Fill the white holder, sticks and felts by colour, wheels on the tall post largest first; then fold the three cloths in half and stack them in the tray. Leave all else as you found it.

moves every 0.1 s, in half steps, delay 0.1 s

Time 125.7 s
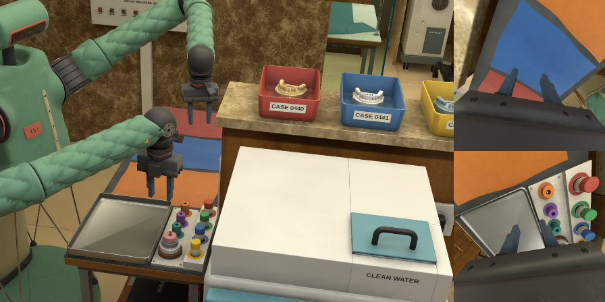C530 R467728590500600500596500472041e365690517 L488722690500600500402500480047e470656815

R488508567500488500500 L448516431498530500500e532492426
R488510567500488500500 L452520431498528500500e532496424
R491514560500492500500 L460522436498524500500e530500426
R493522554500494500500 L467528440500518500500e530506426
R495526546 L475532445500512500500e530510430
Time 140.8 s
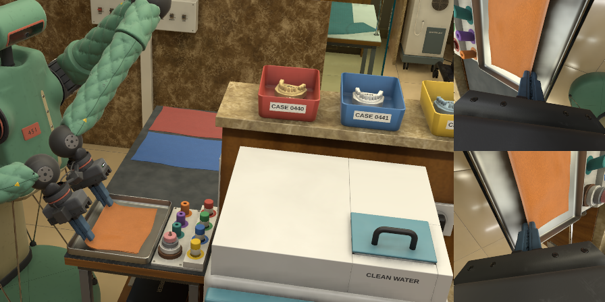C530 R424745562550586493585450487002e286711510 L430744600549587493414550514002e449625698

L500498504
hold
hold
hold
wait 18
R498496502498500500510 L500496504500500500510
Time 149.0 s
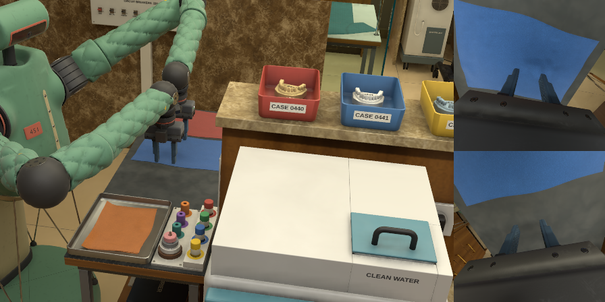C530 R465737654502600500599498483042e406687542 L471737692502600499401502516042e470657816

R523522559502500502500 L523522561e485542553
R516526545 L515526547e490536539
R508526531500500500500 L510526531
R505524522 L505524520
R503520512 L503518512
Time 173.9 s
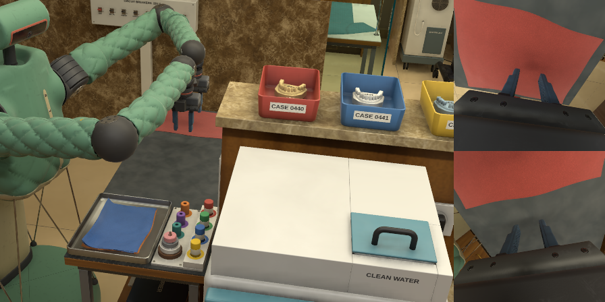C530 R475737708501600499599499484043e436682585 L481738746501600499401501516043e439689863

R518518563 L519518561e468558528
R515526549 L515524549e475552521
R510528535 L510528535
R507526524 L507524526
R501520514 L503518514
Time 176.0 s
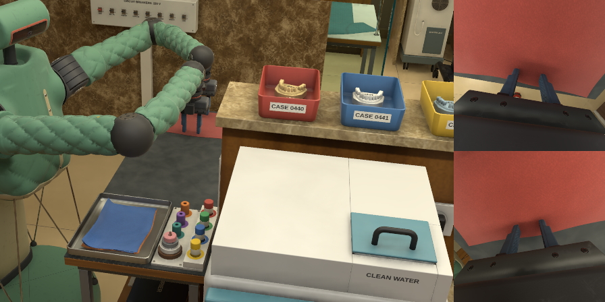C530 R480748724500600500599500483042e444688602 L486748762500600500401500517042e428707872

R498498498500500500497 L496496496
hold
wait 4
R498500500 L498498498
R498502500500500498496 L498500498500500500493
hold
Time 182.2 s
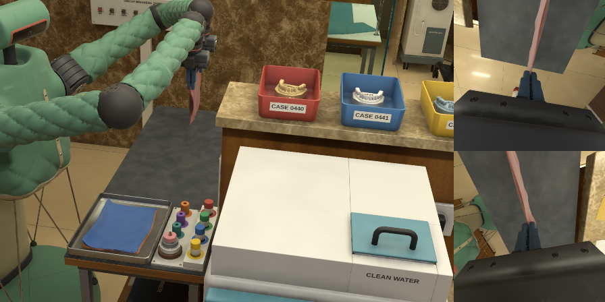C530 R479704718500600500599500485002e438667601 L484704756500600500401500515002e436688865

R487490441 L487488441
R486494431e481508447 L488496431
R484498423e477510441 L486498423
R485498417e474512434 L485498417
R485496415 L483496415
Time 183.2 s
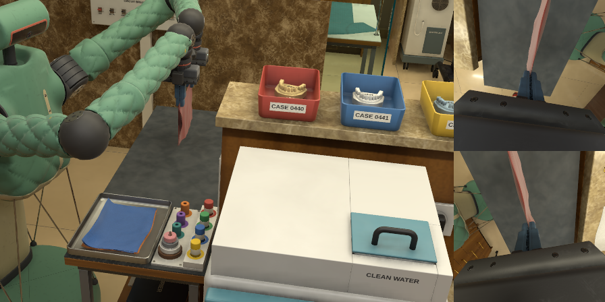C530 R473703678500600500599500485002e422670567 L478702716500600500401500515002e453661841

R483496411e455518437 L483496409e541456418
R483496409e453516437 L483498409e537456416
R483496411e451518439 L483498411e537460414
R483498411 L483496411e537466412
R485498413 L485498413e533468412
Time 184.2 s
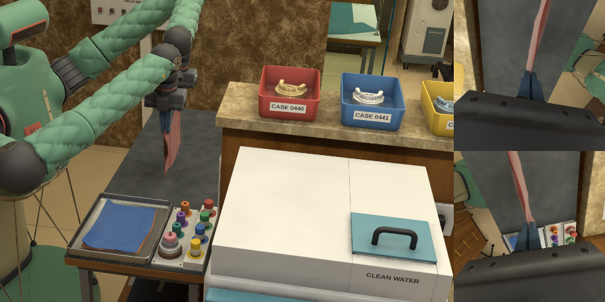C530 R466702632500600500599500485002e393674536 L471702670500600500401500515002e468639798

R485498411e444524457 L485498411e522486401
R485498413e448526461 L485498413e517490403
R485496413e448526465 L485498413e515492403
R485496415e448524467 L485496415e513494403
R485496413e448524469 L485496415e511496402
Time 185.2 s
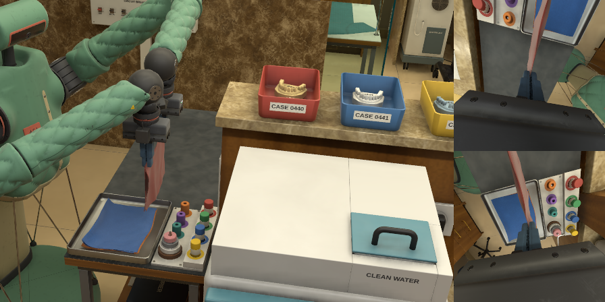C530 R458702585500600501599500485002e361683517 L464702623500600500401500515002e471631751

R486498423 L486498423e499512410
R488496429 L488498431e497512418
R490496435 L489496437
R491496447 L491496447
R492496456 L492498456
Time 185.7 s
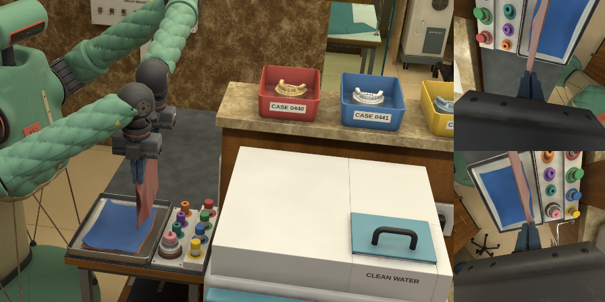C530 R455703566500600501599500486002e349687513 L461702604500600500401500515002e469632731

R494496466 L494498468
R495496478 L495496478e494508462
R497496488 L497496488e496506470
R496494496 L496496494
R498496500
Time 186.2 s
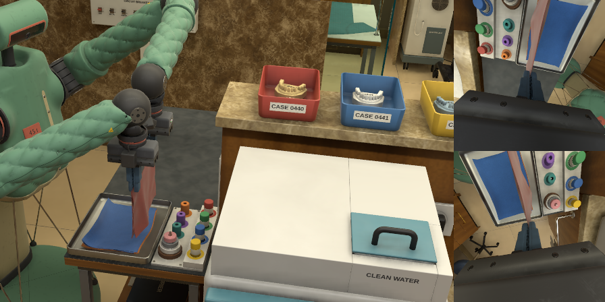C530 R454703558500600500599500485002e345688511 L460702596500600500401500515002e467632723

hold
hold
hold
hold
hold
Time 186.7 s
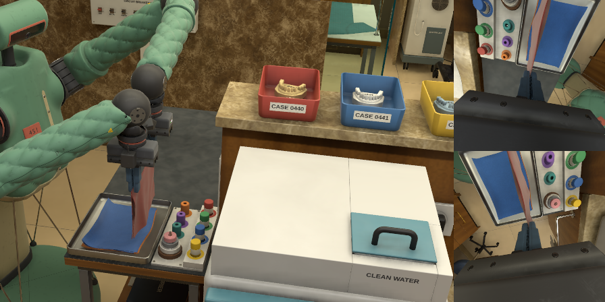C530 R454703558500600500599500485002e345688511 L460702596500600500401500515002e467632722

L500496506
R498496504
L500496506
hold
hold
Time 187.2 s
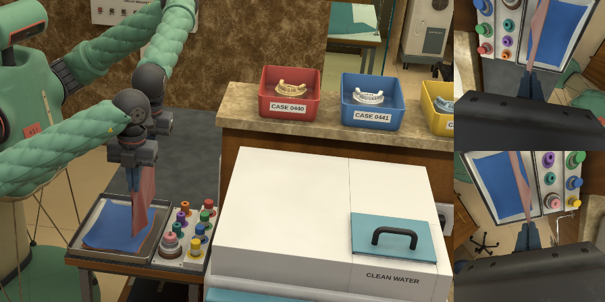C530 R454703558500600500599500485002e345688511 L460702596500600500401500515002e467632723

hold
hold
hold
hold
R500498502 L500502504
R502502502 L502506504
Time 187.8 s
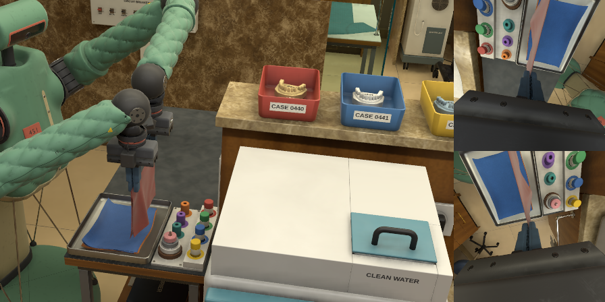C530 R454703558500600501599500485002e345688511 L460702596500600500401500515002e468632723

R504510500 L504512502
R506516500 L506516500
R506520500 L506520500
R506522500 L508520502502498498500
R504520500498502498500 L506520502
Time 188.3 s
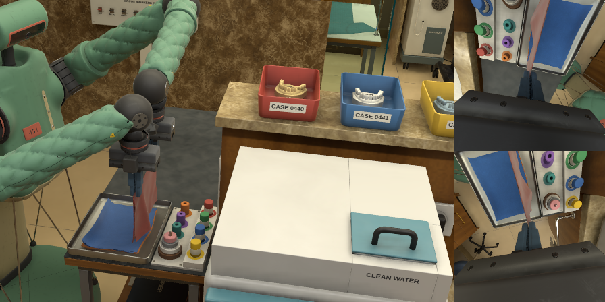C530 R456706558500600500599500485002e345690511 L461706596500600500401500515002e469635722

R502518500 L502520502500500498500e505514482
R494516502498500496500 L494518504498500496500
R488514505498500494500 L488514505498500494500
R482512505498500492500 L482514507498500492500
R480512505498500492500e476508495 L478514507498500492500
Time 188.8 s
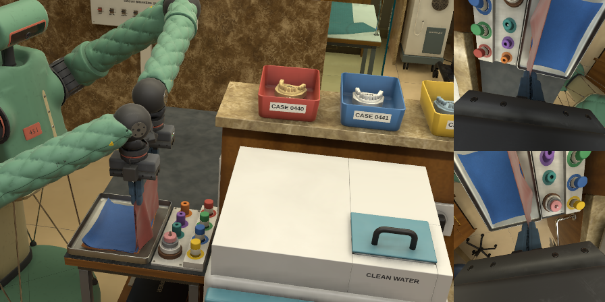C530 R456712558502600500599498485002e343693510 L461712596502600500401502514002e469635721

R476514505499500490500 L478514507499500490500
R474514507499500488500 L476514507499500488500
R472516506497500486500 L472514506499500486500e481486479
R472516506497500486500 L469516508499500486500e479484477
R472516506497500486500 L471516508499500486500e479486477
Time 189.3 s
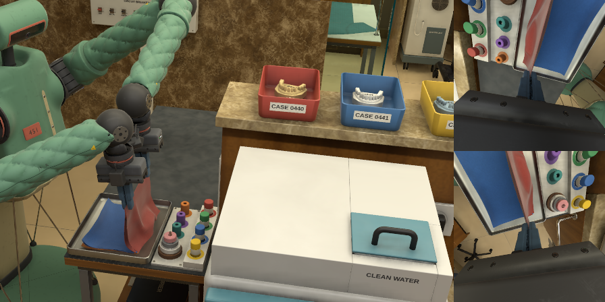C530 R450716559513599498598487485002e333695508 L455717597512599498402512514002e465631720

R474516507499500486500 L476516507499500486500
R474518507499500486500 L476520507499500486500
R476518505497500486500 L476520507497500486500
R476520505497500488500 L476520507497500486500
R476520507497500488500 L476520507499500486500
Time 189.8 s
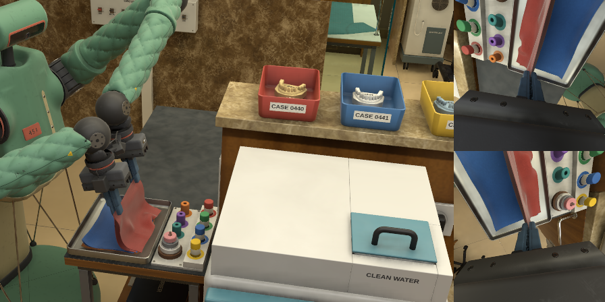C530 R443722560525597496596475485002e321700507 L448722598525597497404525514002e459625717

R476520507499500486500 L476520507499500486500
R476518505499500486500 L476520507499500488500e476488469
R478520505499500486500 L478520507497500488500
R480522505497500486500 L480520507497500486500
R480522505497500486500 L480522507499500486500
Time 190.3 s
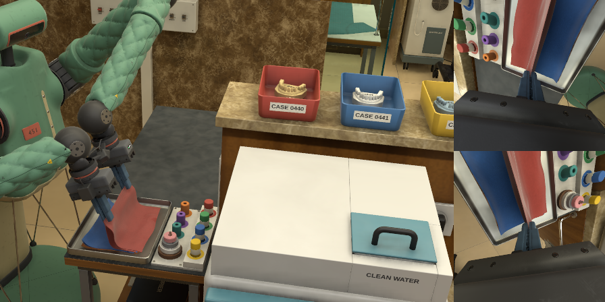C530 R437728561536593495592463486002e309704506 L442728598536593495408536514002e452621712

R480522505497500486500 L482522507499500486500
R482522505499500486500 L482522505499500486500
R482522505499500486500 L482522505499500486500
R482520505497500488500 L482522505499500486500
R482518503497500488500 L482518507497500488500e470496460
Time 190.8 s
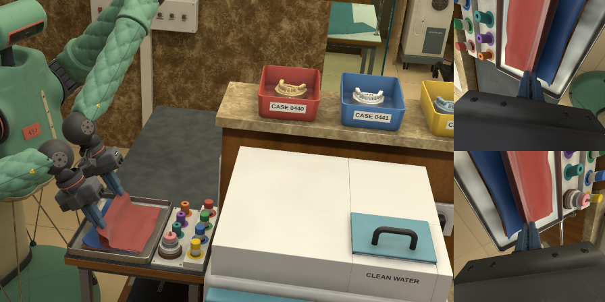C530 R432735561548587493586452486002e297708508 L438735599547588493413548513002e445617704

R484516505499500490500 L484516507497500490500e472496464
R484514505498500492500 L484514505498500492500
R486514505498500492500 L486514505500500492500
R486512503498500494500 L486512505500500492500
R486508503498500494500 L486508505498498494500
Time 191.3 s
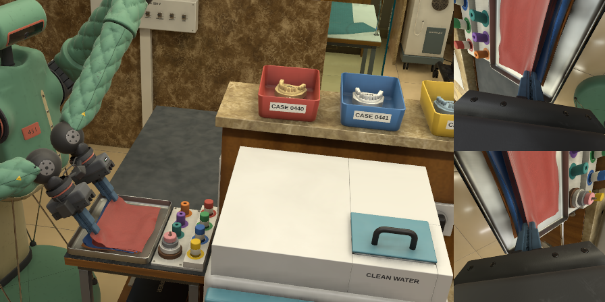C530 R428740562555583491582444487002e288710509 L433740600555583492418556513002e438615698

R486504505 L486504505
R488500503 L486500505500500498500
R488500503500500498500 L488500505500500498500
R490498503 L490500503
R492498504 L494498504500500498500
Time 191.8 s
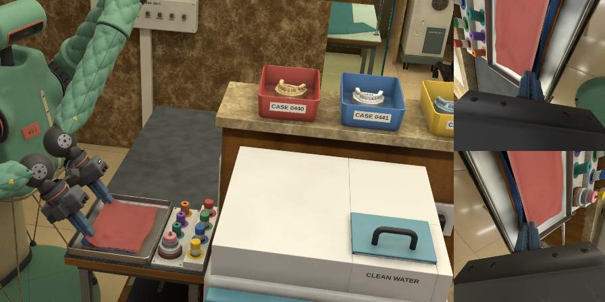C530 R425741562558581491580442488002e282711510 L430742600558581492420558512002e435615695

hold
hold
hold
R500496502500500500510 L498498504500500500510
R498496502500500498506 L498496502500500500506
R498496502498500498510 L498496502500500500510
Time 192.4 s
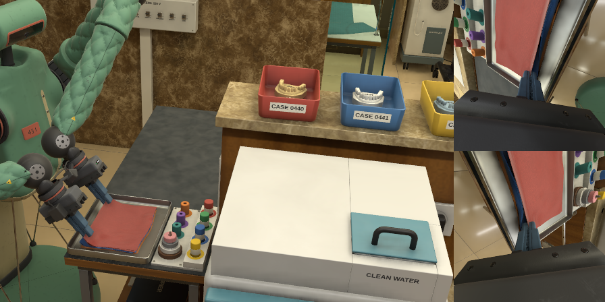C530 R424742563558581492580441488002e281711511 L429742601558581492420559512002e434614694

hold
R500496502
hold
R500496502500500500504 L500496504498500500504
hold
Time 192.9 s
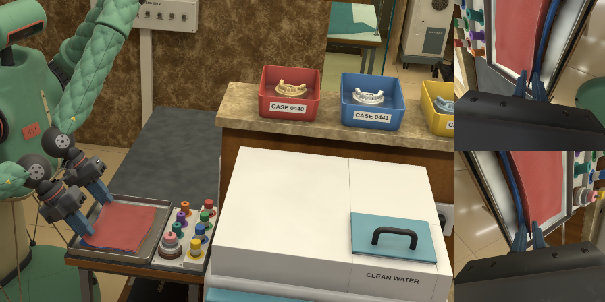C530 R424742562559580491580441488016e281711511 L429742600558581492420559512016e434614694

hold
L498496502
R496492504 L496494502
R492488504500500502500 L492490502
R488484503 L488484503502500502500
R486482503500500502500 L486482505
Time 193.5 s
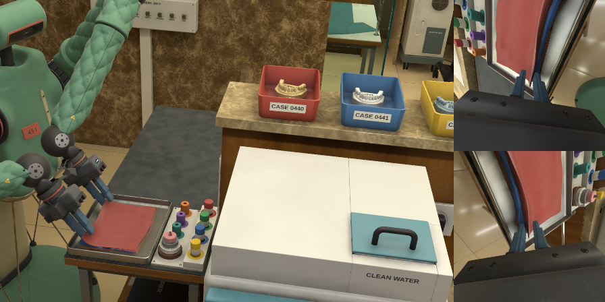C530 R423741563559581491580441488016e281711511 L429741601558581491420559512016e434614695

R486480505500500502500 L486480505500500502500e498500500
R486480505500500504500 L486482505500500502500e496498500
R486480505502500504503 L486480505500500504503
R488480505502500504500 L488480505500500506500
R492478504502500508504 L490478503502500508504
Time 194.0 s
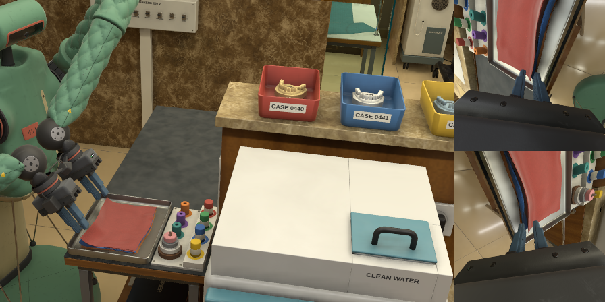C530 R419737563556582492581443488016e279711511 L425737601556582492419557512016e433612697

R496476504501500514500 L496478504501500512500
R498476502501500516500 L498476502501500516500
R500476504501500516500 L500478502503500518500
R500478502501500516500 L498478502503500516500
R498482502501500512500 L498482502501500512500
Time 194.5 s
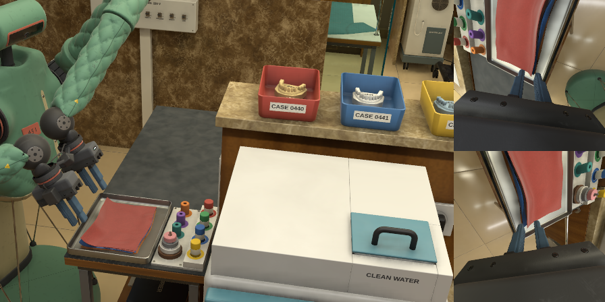C530 R418731563546588493587453487020e285709510 L424732601546589493412546513020e441614704

R498486502502500508500 L498488502502500508500e514510501
Le504506494
L498496502
hold
hold
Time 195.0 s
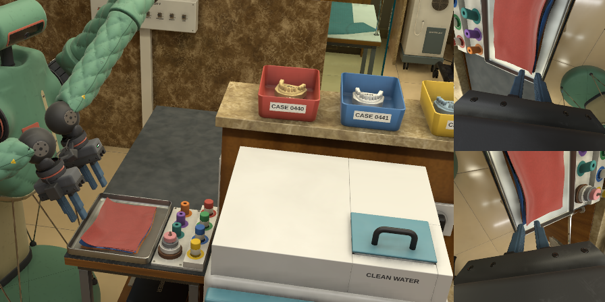C530 R418729563541591494590459486020e289708509 L424729601540591494410541514020e443615706

hold
hold
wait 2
R506498506 L503494512500500502505
R513498511 L509490523500500504508
R525500517e532490496 L518486537500500506500
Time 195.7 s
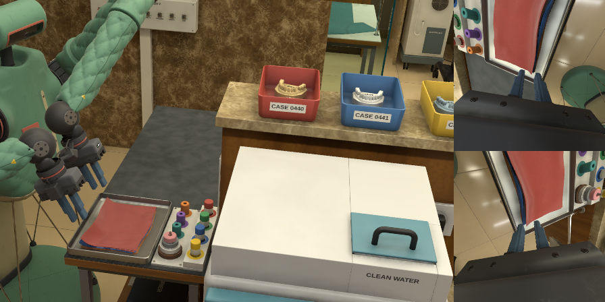C530 R418729563541591494590459486020e290708509 L424729601540591494410541514020e444615707

R533500522 L525482547500500508505
R535500524 L529480556501500512500
R533502524 L529480556501498512506e541514560
R531506522 L529480560501496512500e534512564
R527510522 L530478564501494512506e534512570
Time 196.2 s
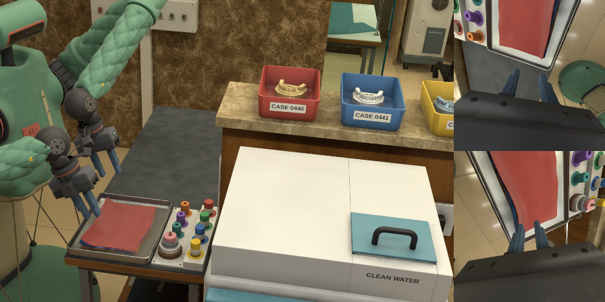C530 R427730568541591494590459486020e300705507 L431725613532595495406532514039e453617723

R525516523500500500500 L534476568501492512500
R523516525 L536478570499492512505
R521518525 L536478568499490512500e532522578
R519518523 L536476570501490512506e526520580
R511518517 L534476568501490512500e522522577
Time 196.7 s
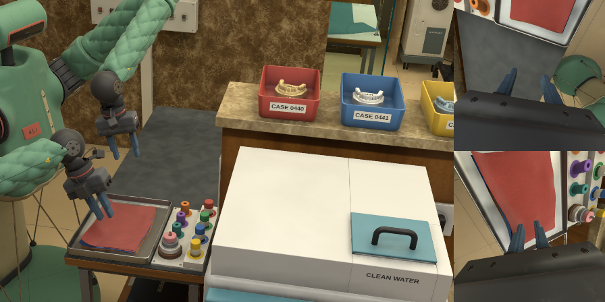C530 R434735574540591494590459486020e310705506 L440720630522598497403522507050e461620745

R505516510 L534478568499490512506e522526577
R502516506 L536476568499490512500e520528579
R498514504 L536478570501490510506e518528577
R496512504 L530482568502490508500e510524569
R494510502 L526484566500490508507e504520564
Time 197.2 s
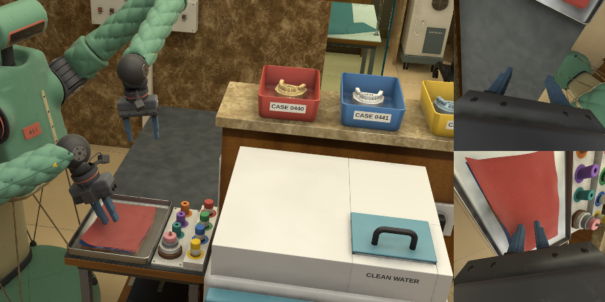C530 R436740576540591494590459486020e313706506 L450715648511599498401511498068e465625768

R488506503 L520486563500490506500
R484502503 L519488561500488504506
R484500505 L519488559500488502500
R484498505 L521488561502488502506e493514556
R484498505 L520490563502488502500e491514554
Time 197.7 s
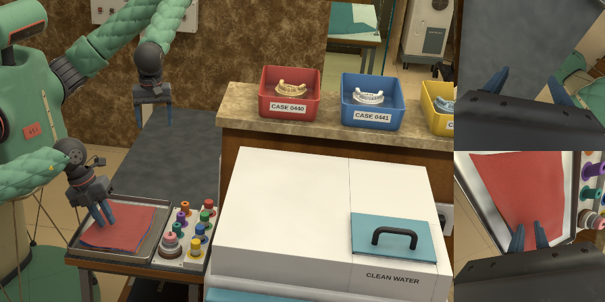C530 R433742576541591494590459486020e310707506 L456712664506600499401506488081e464629788

R482498503 L518488563500488502506e491518558
R484498505 L519488561500488502500e493522556
R484496505 L518488563500488504506e491522556
R486496505 L519490561500488504500e491522554
R486498503 L519490561500488502507e489524553
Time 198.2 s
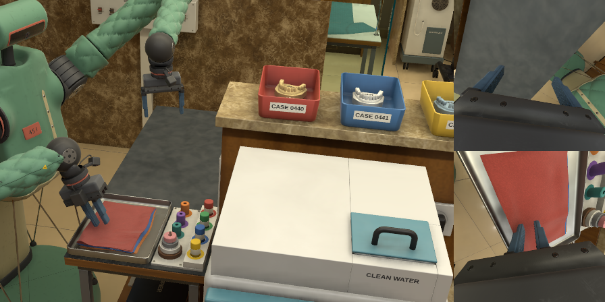C530 R429742577541591494590459486020e306708506 L461709679504600499403504478099e460633804

R490496503 L519490561502488502500e489526551
R492490502500500502500 L519488561502488502504e487526551
R492480504 L519488561500488502500e487526551
R492472504500500504500 L519490559500488502500e487528549
R490468503500500504500 L515492553500490502500e488524541
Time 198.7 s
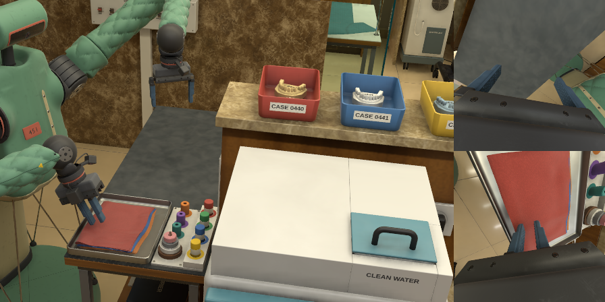C530 R426741577540592494590460486020e304707507 L466707695502600500406501467110e455640821

R492466502500500504500 L511494547500490502500
R494464498502500506500 L506496540500492502500
R496464494501500510500 L504498534502492500500
R501462488501500512500 L504498532500492500500
R503462484501500512500 L502498532500492500500
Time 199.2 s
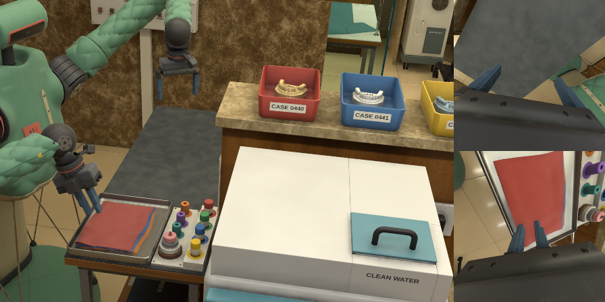C530 R425734577536593495592464486020e306705507 L469706705500600500408500460110e452646831

R503470488501500510500 L501498526500494500500
R502478494502500508500 L501498518
R500488498
hold
L498496502
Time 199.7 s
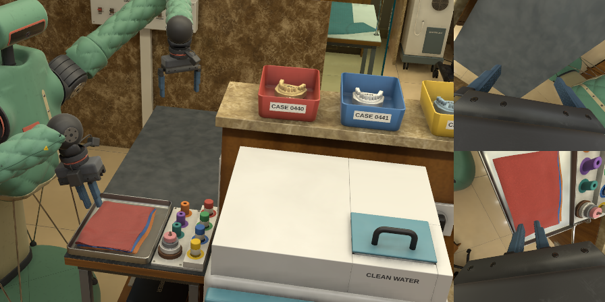C530 R426727574527596496595473485020e310703507 L470706711500600500410500456110e450650836

R498496502
hold
hold
L498500502
Le502492492
hold
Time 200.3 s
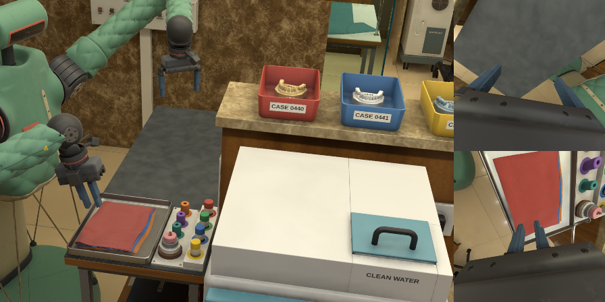C530 R425726574527596496595473485020e310703507 L470706711500600500410500456110e450650836

hold
hold
L500498502
R500494498500502500512
R498488494500504502500
R497478484502506504522
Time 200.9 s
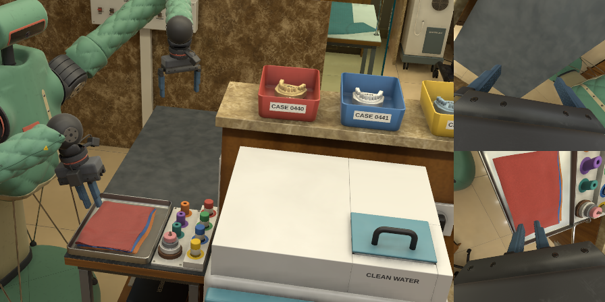C530 R426726573527596496595473485020e310703507 L470706711500600500410500456110e449649836

R495466474502508508500
R496456462503512510510
R496452458505516512500
R495452450505518512514
R495454444503520512500
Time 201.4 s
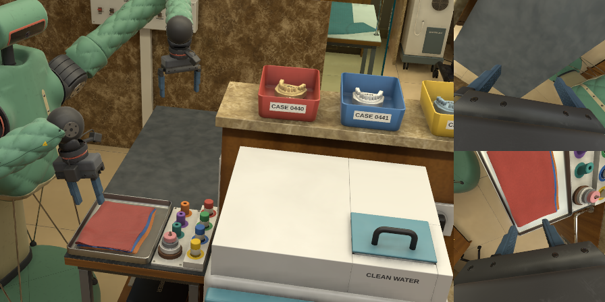C530 R425718566520598497595480476052e310701507 L470706711500600500410500456110e449649836

R494464436503522510514
R494474428504524508500e492494502
R493482419504526508514
R491482413502528508500
R491486413502528508514
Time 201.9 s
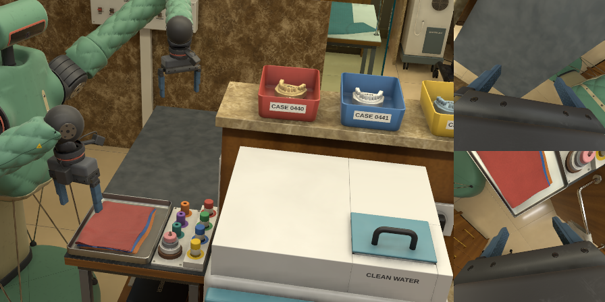C530 R423710547510599498589490456094e308699507 L470707711500600500410500456110e449649836

R491486415502526508500
R493486417502526508500
R494488428502524508500
R493490444502520506500e506494500
R494490462500514504500
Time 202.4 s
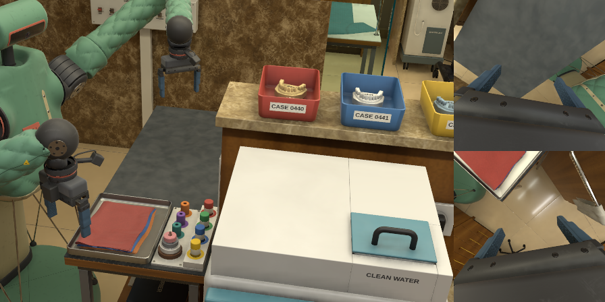C530 R422707525502600500577498436108e305701507 L470706711500600500410500456110e449649836

R497492480
hold
hold
hold
hold
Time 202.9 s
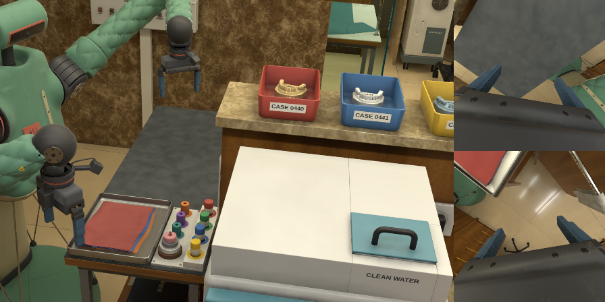C530 R421707519500600500573500431108e305700507 L470706711500600500410500456110e449649836

R498496504500502500500
hold
hold
hold
hold
hold
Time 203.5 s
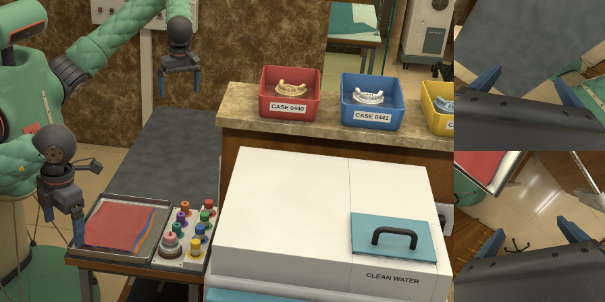C530 R421707519500600500572500431108e305700507 L470706711500600500410500456110e449649836

hold
hold
hold
hold
hold
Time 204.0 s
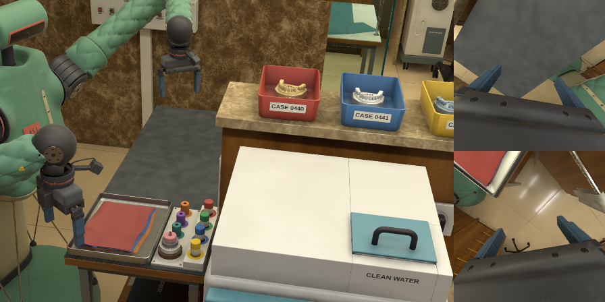C530 R421707519500600500572500431108e305700507 L470706711500600500410500456110e449649836

done
